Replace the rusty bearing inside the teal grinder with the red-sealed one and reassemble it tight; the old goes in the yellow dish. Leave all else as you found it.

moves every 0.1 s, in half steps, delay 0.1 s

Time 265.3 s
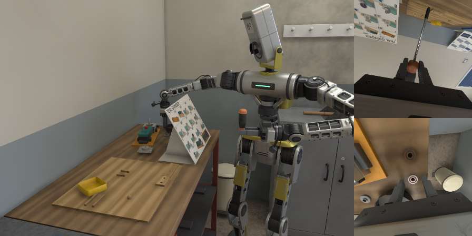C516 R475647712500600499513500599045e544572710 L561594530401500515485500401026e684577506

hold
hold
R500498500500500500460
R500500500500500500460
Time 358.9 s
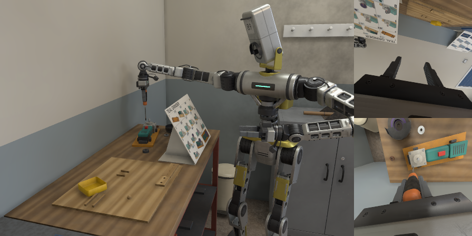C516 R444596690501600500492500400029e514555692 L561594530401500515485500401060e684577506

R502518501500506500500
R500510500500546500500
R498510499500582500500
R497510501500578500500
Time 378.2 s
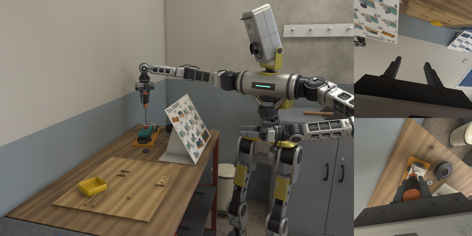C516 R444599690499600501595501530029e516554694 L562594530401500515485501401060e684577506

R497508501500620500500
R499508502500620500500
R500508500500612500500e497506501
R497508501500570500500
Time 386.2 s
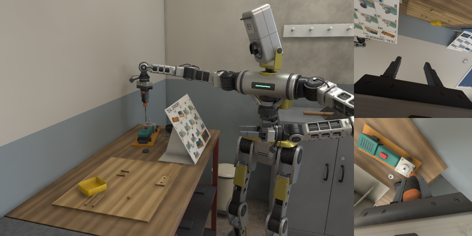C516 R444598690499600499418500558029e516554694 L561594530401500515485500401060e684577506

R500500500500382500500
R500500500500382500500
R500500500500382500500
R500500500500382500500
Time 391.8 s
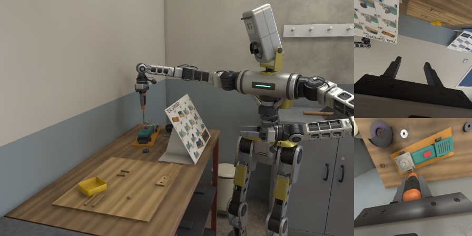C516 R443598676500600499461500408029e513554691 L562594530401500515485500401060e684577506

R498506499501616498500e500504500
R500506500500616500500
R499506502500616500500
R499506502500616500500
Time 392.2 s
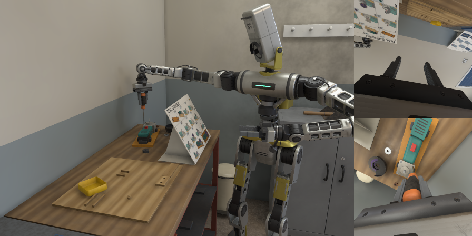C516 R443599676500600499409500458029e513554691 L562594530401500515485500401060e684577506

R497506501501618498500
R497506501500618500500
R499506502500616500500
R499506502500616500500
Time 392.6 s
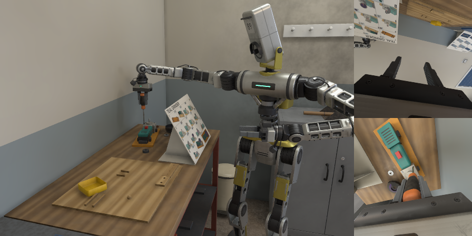C516 R443599676500600499409500542029e513554691 L562594530401500515485501401060e684577506

R497506501500616500500e497506501
R497506501501616498500
R499506502502616501500
R499506502502618501500
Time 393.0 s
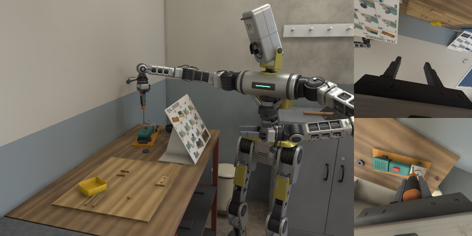C516 R443599676499600499472500596029e513555691 L562594530401500515485501401060e684578506

R499506502500618500500
R499506502500616500500
R499506502501616498500
R499506502501616498500
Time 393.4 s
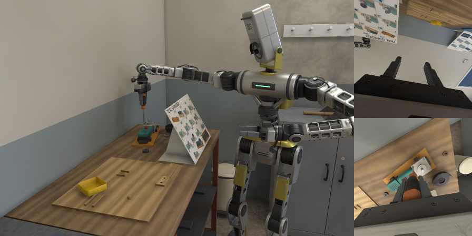C516 R443599676499600500563501577029e513554691 L562594530401500515485500401060e684577506

R499506502503616499500
R499506502502616501500
R499506502500618500500e499508502
R499506502500618500500
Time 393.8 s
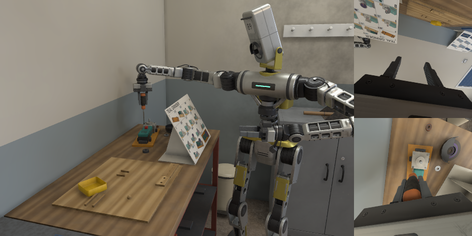C516 R443599676500600501600500503029e513554691 L562594530401500515485500401060e684577506

R499506502501608498500
R499506502501568498500
R499506502501526498500
hold
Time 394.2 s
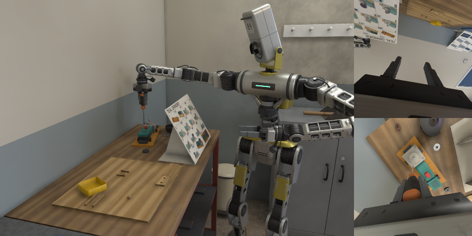C516 R443599676501600500583500444029e512555691 L562594530401500515485500401060e684577506

hold
R500496500
R500488500502492501500
R500488500502452501500
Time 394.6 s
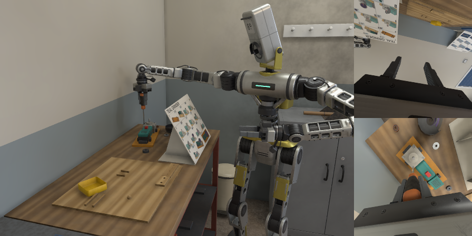C516 R443599676501600500582500443029e512555691 L561594530401500515485501401060e684577506

R500492500500408500500
R500498500500388500500
R500500500500384500500
R500500500500382500500
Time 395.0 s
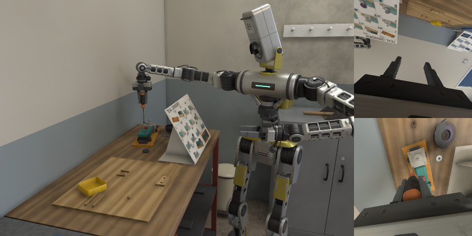C516 R443597676500600501600500496029e512554691 L561594530401500515485500401060e684577506

R500500500500382500500
R500500500500384500500
R500500500500384500500
R500498500500382500500e499506502
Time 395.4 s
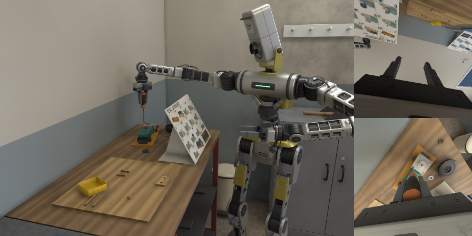C516 R443597676499600501559500581029e513554691 L561594530401500515485500401060e684577506

R500498500500382500500
R498500499500382500500
R500500500500384500500
R500500500500384500500
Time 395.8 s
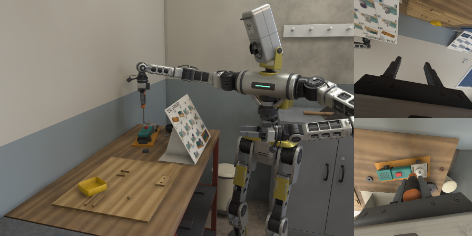C516 R443597676499600500475500597029e513554691 L561594530401500515485500401060e684577506

R500500500500382500500
R500500500500382500500
R500498500500382500500
R502498501500382500500
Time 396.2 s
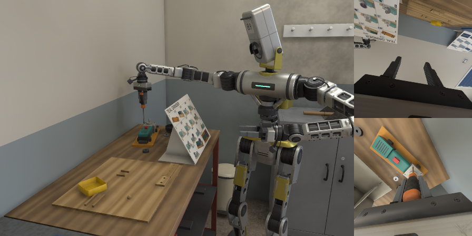C516 R443597676499600499410500543029e513554691 L561594530401500515485500401060e684577506

R500500500500382500500
R500500500500384500500
R500500500501384498500e495508497
R500500500501382498500
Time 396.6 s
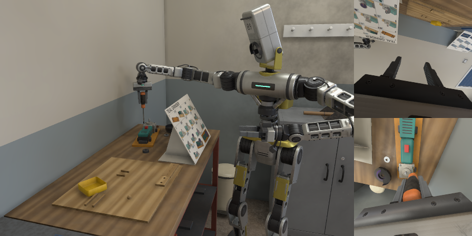C516 R443597676500600499409500459029e512554691 L561594530401500515485500401060e684577506

R501500498500390500500
R502510501500432500500
R502516501500482500500
R498512499500544500500
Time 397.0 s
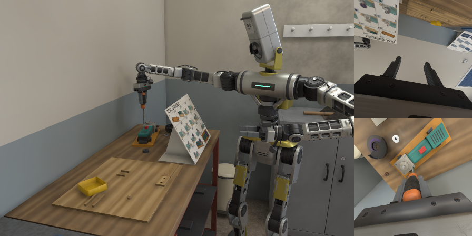C516 R443598676501600500451500413029e513554691 L561594530401500515485500401060e684577506

R500506500500592500500
R500506500500614500500
R499506502500618500500
R497506501501620498500
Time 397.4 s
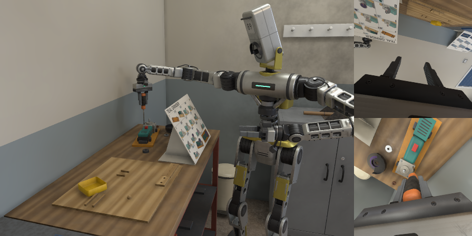C516 R443599676500600499413499452029e513554691 L562594530401500515485500401060e684577506

R497506501501620498500e500506500
R500506500500618500500
R499506502500618500500
R499506502500620500500
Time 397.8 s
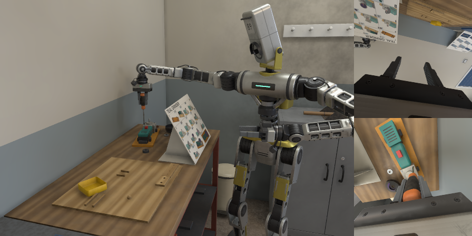C516 R443599676500600499407500536029e513554691 L561594530401500515485501401060e684578506

R497506501501620498500
R497506501503620499500
R499506502502620501500
R499506502502620501500
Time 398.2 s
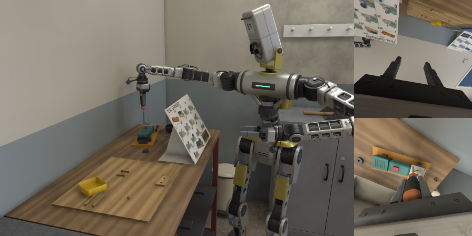C516 R443599676500600500468500595029e513554691 L562594530401500515485501401060e684578506

R499506502500618500500e499506502
R499506502500618500500
R499506502503620499500
R499506502503620499500
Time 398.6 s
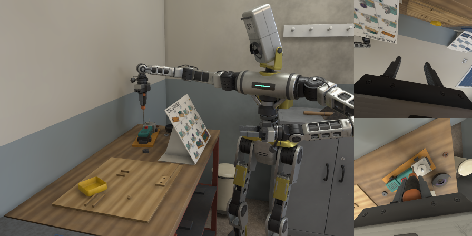C516 R443599676499600500561501579029e513554691 L562594530401500515485500401060e684577506

R499506502501620498500
R499506502500620500500
R499506502502618501500
R499506502503618499500
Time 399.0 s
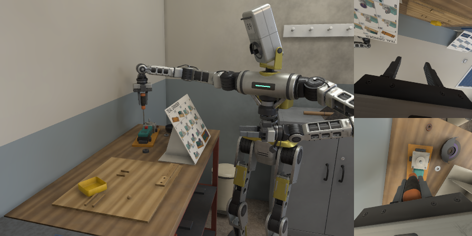C516 R443599676500600500600500503029e513554691 L562594530401500515485500401060e684577506

R499506502501612498500
R499506502500572500500
hold
hold
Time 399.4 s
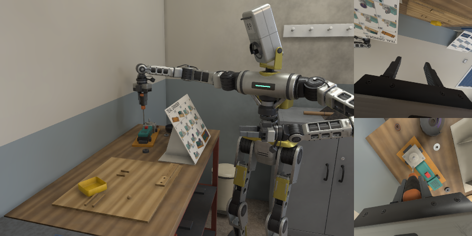C516 R443599676500600500583500444029e513554691 L562594530401500515485500401060e684577506

R499506502501502498500
hold
hold
R500498500
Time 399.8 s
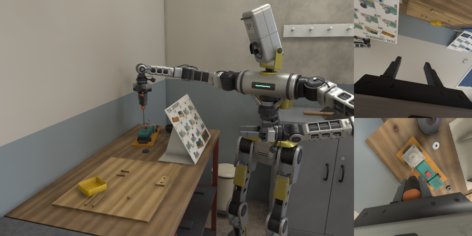C516 R443599676501600500582500443029e512554691 L561594530401500515485500401060e684577506

R500490500503492499500
R500488500502452501500
R500492500500408500500e499506502
R500498500500388500500
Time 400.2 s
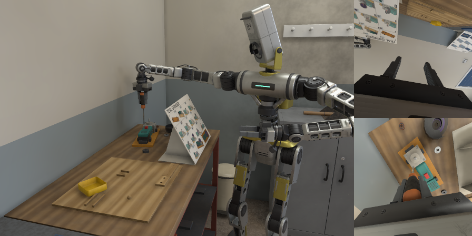C516 R443597676500600501593500464029e512554691 L561594530401500515485500401060e684577506

R498500499500384500500
R500500500500382500500
R500498500500382500500
R500500500500382500500
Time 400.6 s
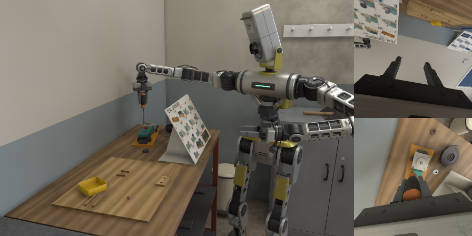C516 R443597676499600501582500558029e513554691 L561594530401500515485500401060e684577506

R500500500500382500500
R500500500500384500500
R500500500500384500500
R500498500500382500500e499506502
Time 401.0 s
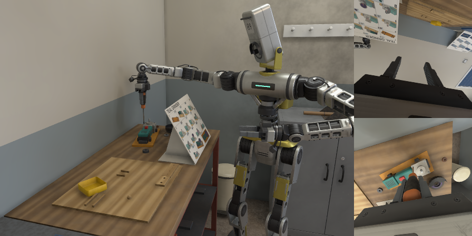C516 R443597676499600501519500598029e513554691 L561594530401500515485500401060e684577506

R500498500500382500500
R500500500500382500500
R500500500500382500500
R500500500500384500500
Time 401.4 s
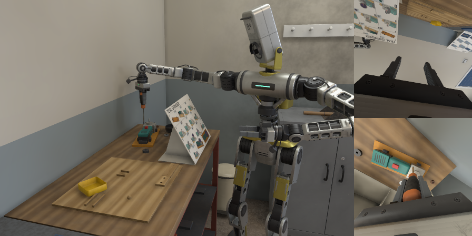C516 R443597676499600499428500570029e513554691 L561594530401500515485500401060e684577506

R500500500501384498500
R500500500501382498500
R501500498500382500500
R501500498500382500500
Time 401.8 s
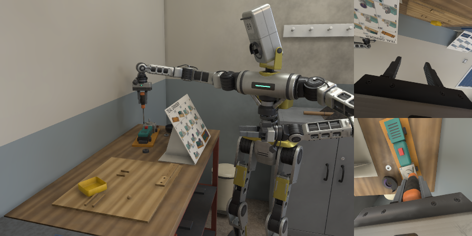C516 R443598676500600499401500490029e513554691 L561594530401500515485500401060e684577506

R502498501500382500500
R502498501500382500500
R500500500500392500500e496508499
R500510500501432498500
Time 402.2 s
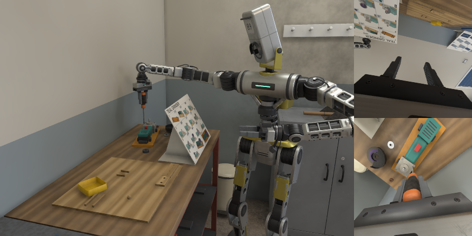C516 R443597676500600499442500419029e513554691 L561594530401500515485500401060e684577506

R500516500501482498500
R500514500500544500500
R500508500500592500500
R500506500500614500500
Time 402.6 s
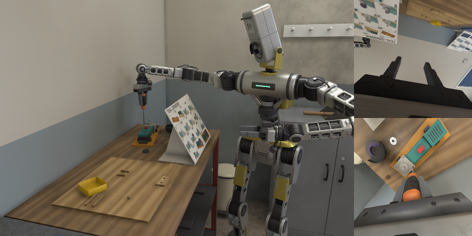C516 R443599676500600499425500434029e513554691 L562594530401500515485500401060e684577506

R497508501500618500500
R497508501500620500500
R497508501500620500500
R497508501500620500500
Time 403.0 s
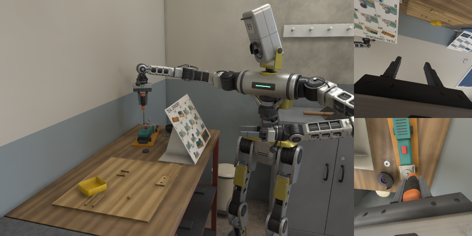C516 R443599676500600499400500504029e513554691 L562594530401500515485500401060e684578506

R497508501500620500500
R499508502500618500500
R499508502500618500500e502506504
R497508501500620500500
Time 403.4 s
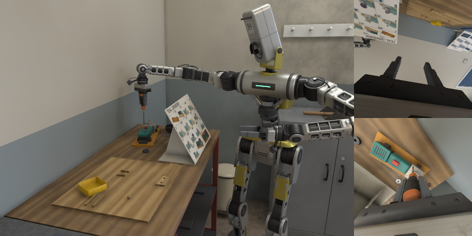C516 R443599676499600499439500579029e513553691 L562594530401500515485501401060e684578506

R497508501503620499500
R497508501503620499500
R499508502502620501500
R499508502500620500500
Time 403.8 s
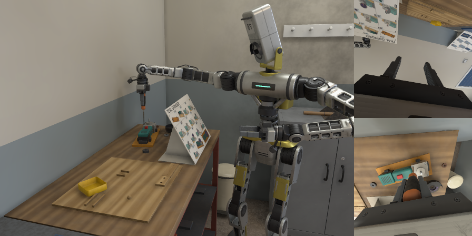C516 R443599675499600500533500594029e513554691 L562594530401500515485501401060e684578506

R498508503500618500500
R499508502501618498500
R499508502503620499500
R499508502503620499500
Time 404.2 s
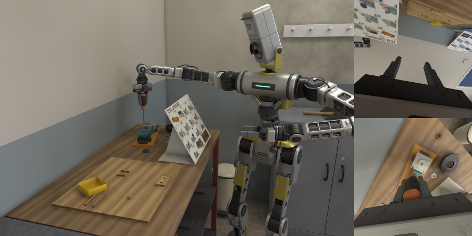C516 R443599676500600501593500536029e513554691 L562594530401500515485500401060e684578506

R499508502501620498500
R499508502501620498500e498506499
R499508502503612499500e500508500
R499508502503570499500
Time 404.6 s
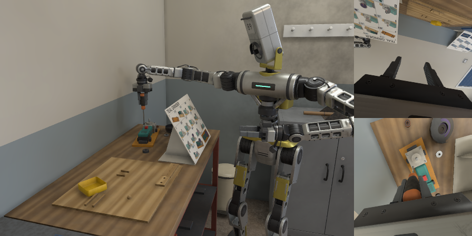C516 R443599676500600501588500453029e512555691 L562594530401500515485500401060e684577506

R499508502501526498500
hold
hold
R502498501
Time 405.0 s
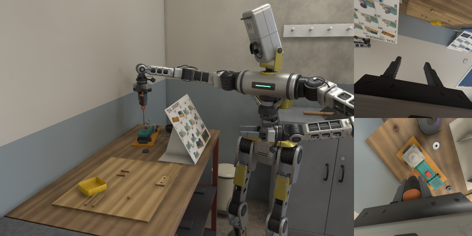C516 R443599676501600500582500443029e512555691 L562594530401500515485501401060e684577506

R502490501502494501500
R501488503500452500500
R500492500500408500500
R498498499500388500500
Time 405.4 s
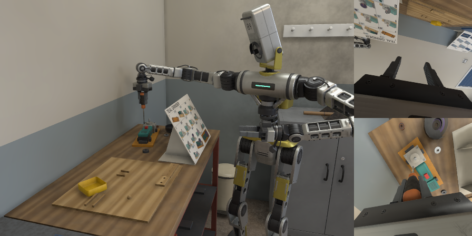C516 R443597676500600501597500475029e512554691 L561594530401500515485500401060e684577506

R498500499500384500500
R500500500500382500500
R500500500500382500500
R500500500500382500500
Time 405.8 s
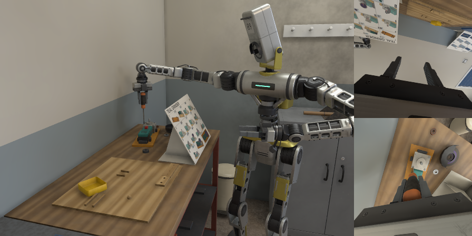C516 R443598676500600501582500558029e513554691 L561594530401500515485500401060e684577506

R500500500500384500500
R500498500500384500500e499506502
R500498500500382500500
R500500500500382500500
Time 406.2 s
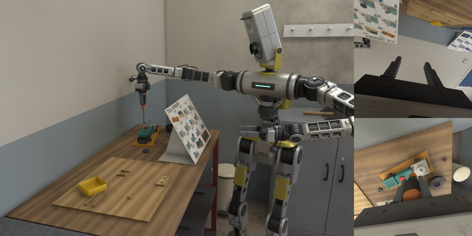C516 R443597676499600500508500600029e513554691 L561594530401500515485501401060e684578506

R500500500500382500500
R500500500500382500500
R500500500500384500500
R500500500500384500500
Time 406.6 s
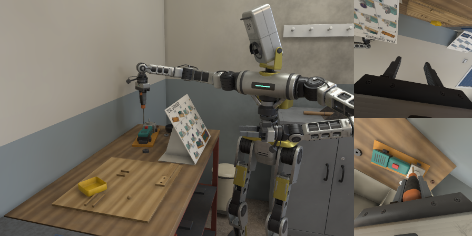C516 R443598676499600500436500577029e513554691 L561594530401500515485500401060e684578506

R500498500500382500500
R500498500500382500500
R500500500501382498500
R501500498501382498500
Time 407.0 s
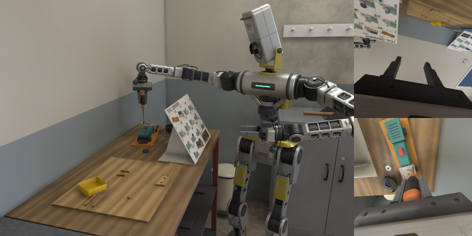C516 R443597676500600499401500490029e513554691 L561594530401500515485500401060e684578506

R501500498500382500500e497508501
R502500501500384500500
R500500500498392499500
R500510500501430498500
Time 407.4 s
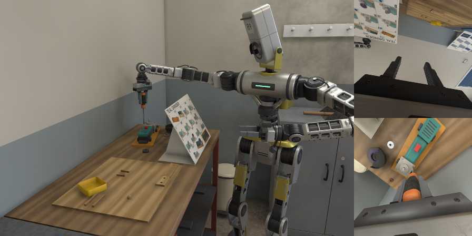C516 R443598676501600499442500419029e512555691 L561594530401500515485500401060e684578506

R500516500500482500500
R500512500500544500500
R500508500500592500500
R498506499501614498500
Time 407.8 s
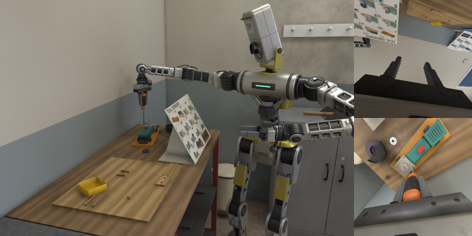C516 R443599676500600499432500426029e513554691 L562594530401500515485500401060e684578506

R498506499501618498500
R500508500500620500500
R500508500500620500500
R499508502500620500500
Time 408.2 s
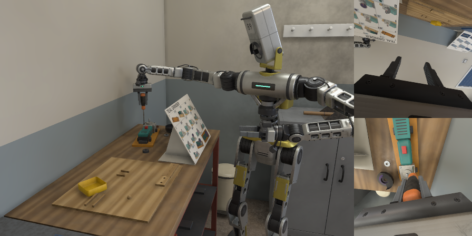C516 R443599676500600499401500515029e513554691 L562594530401500515485500401060e684578506

R497508501500620500500
R497508501500620500500e501506503
R497508501500618500500
R497508501500618500500
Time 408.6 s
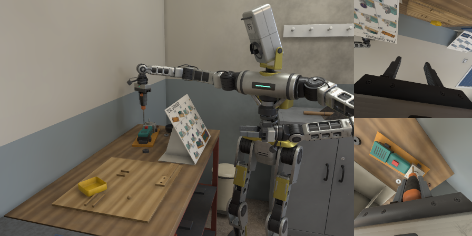C516 R443599676499600499448500586029e513554691 L562594530401500515485500401060e684577506

R499508502502620501500
R499508502502620501500
R499508502500620500500
R497508501501620498500
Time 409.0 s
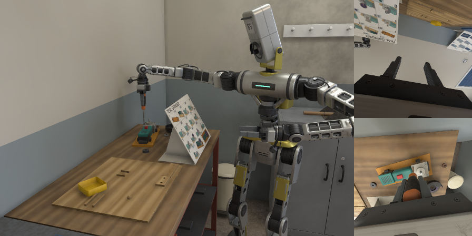C516 R443599676499600500522500598029e513554692 L562594530401500515485501401060e684578506

R497508501501620498500
R499508502503618499500
R499508502502618501500e497506501
R499508502500620500500
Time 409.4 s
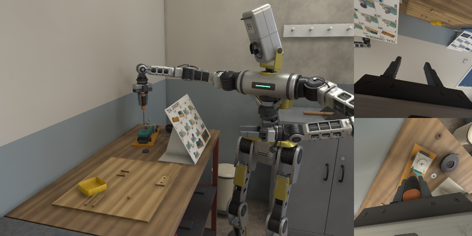C516 R443599675500600501593500536029e513554691 L562594530401500515485501401060e684578506

R499508502500620500500
R499508502501620498500
R499508502501612498500
R499508502501570498500
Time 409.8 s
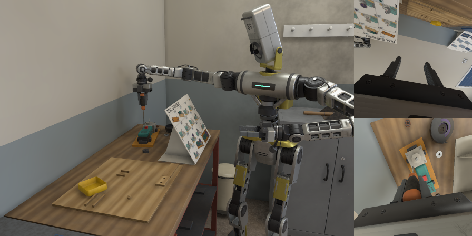C516 R443599676500600501592500461029e513554691 L562594530401500515485500401060e684578506

R499508502501526498500
hold
hold
R502498501
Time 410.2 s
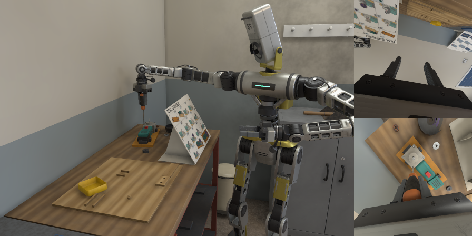C516 R443599676501600500582500443029e512554691 L562594530401500515485500401060e684578506

R502490501502494501500
R501488503500454500500
R500492500500408500500
R498498499500386500500
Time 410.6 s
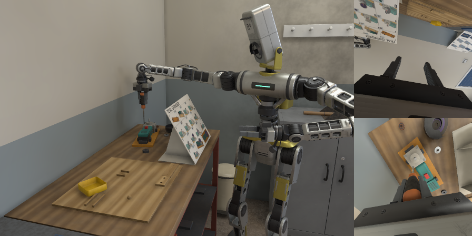C516 R443598676501600501593500464029e513554691 L561594530401500515485500401060e684578506

R498500499500384500500
R500500500500384500500
R500500500500382500500e501504503
R500500500500382500500
